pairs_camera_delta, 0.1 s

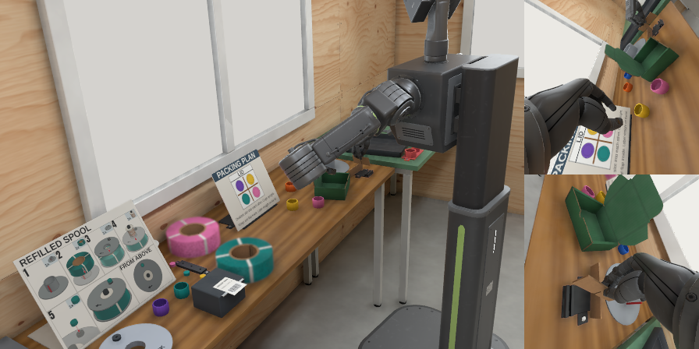R 403 -75 2163, 2 84 54, -96 17 -24, 0, tips 11 34 104, 22 40 105, 7 45 106, -9 36 47, -18 35 43. L 133 17 1791, -23 74 63, -6 63 -77, 7, tips 13 -25 104, 13 -53 105, 5 -37 63, -8 -34 56, -18 -33 50. Base. Camera 871, -7 -92 -38

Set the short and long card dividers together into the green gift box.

R: position x=-7 y=+1 z=+1 rotation rx=-1.0 ry=-12.0 rz=-5.0 thumb thumb_x=+3 thumb_y=+21 thumb_z=-10 index index_x=-5 index_y=-8 index_z=-4 middle middle_x=-3 middle_y=-12 middle_z=-6 ring ring_x=+0 ring_y=+0 ring_z=+0 little little_x=+1 little_y=-1 little_z=+1 | L: position x=+0 y=+0 z=+0 rotation rx=-0.1 ry=+0.0 rz=-0.1 thumb thumb_x=+0 thumb_y=+0 thumb_z=+0 index index_x=+0 index_y=+0 index_z=+0 middle middle_x=+0 middle_y=+0 middle_z=+0 ring ring_x=+0 ring_y=+0 ring_z=+0 little little_x=+0 little_y=+0 little_z=+0 | base forward=+0 left=+0 turn_left=+0.0
